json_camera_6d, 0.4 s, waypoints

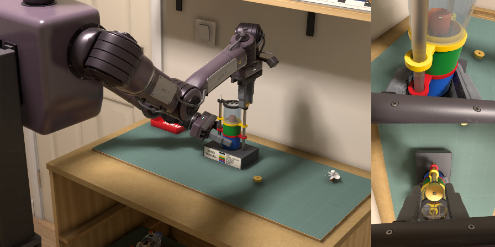R 182 -66 1874, 0 92 40, -56 33 -76, 34. L 143 48 1955, 89 43 -19, -36 37 -86, 54. Base. Camera 910, 0 -92 -40
{"right": {"position": [0.182, -0.066, 1.874], "rotation": [0.830, 0.227, -0.510, -0.558, 0.330, -0.762], "gripper": 0.034}, "left": {"position": [0.143, 0.048, 1.955], "rotation": [0.293, -0.825, -0.483, -0.361, 0.372, -0.855], "gripper": 0.054}, "base": [0.000, 0.000, 0.000]}

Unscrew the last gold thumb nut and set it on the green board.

{"right": {"position": [0.183, -0.066, 1.874], "rotation": [0.370, 0.376, -0.849, -0.929, 0.143, -0.342], "gripper": 0.015}, "left": {"position": [0.143, 0.048, 1.954], "rotation": [0.291, -0.828, -0.480, -0.350, 0.375, -0.858], "gripper": 0.045}, "base": [0.000, 0.000, 0.000]}
